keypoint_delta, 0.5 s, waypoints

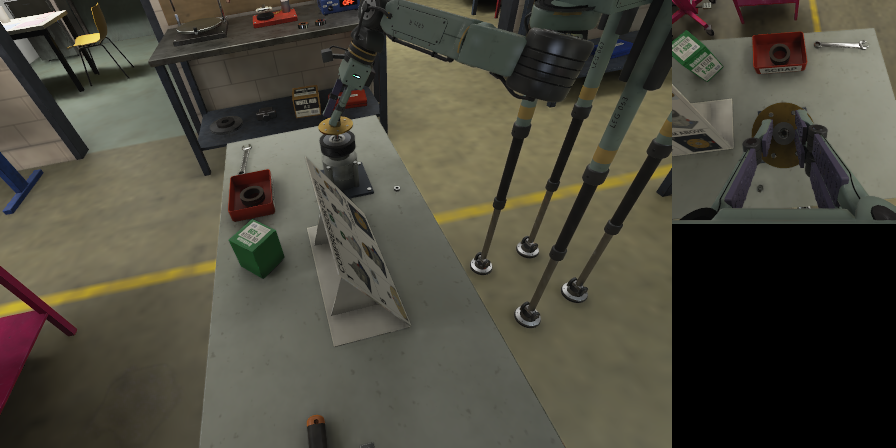R -53 421 833, -50 87 -5, -9 0 100, 28. Base. Camera 638, -8 69 72, 99 11 0

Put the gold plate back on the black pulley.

R501508500495500528500499473
